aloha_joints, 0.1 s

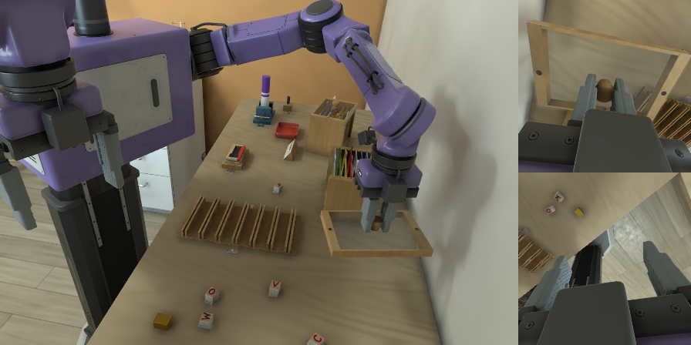R joints 152 62 59 124 -14 -119 97, 361 -226 340, 0 0 -100, 0 -100 0, 94. L joints 112 32 60 80 -42 -90 19, 585 185 166, 1 0 -100, -74 -67 0, 23. Torso joints 745. Base. Camera 739 -358 593, -52 66 -53, 77 64 4
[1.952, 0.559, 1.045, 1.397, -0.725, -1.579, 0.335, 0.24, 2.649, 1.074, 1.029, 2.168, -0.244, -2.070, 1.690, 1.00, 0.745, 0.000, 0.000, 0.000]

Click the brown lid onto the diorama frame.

[2.062, 0.716, 0.983, 1.561, -0.715, -1.598, 0.505, 0.13, 2.649, 1.076, 1.028, 2.169, -0.246, -2.069, 1.690, 1.00, 0.745, 0.000, 0.000, 0.000]
